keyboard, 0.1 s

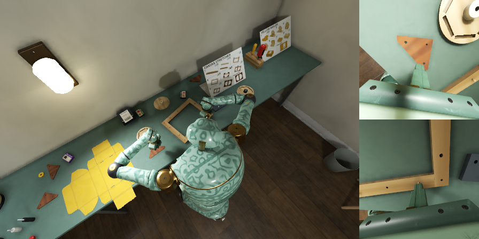R 112 1167 702, 0 100 0, 64 0 77, 0. L -272 1144 446, 0 100 -1, 26 1 97, 0. Base. Camera 1999, -8 86 51, 100 9 0

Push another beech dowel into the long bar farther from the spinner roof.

R> d1 f4
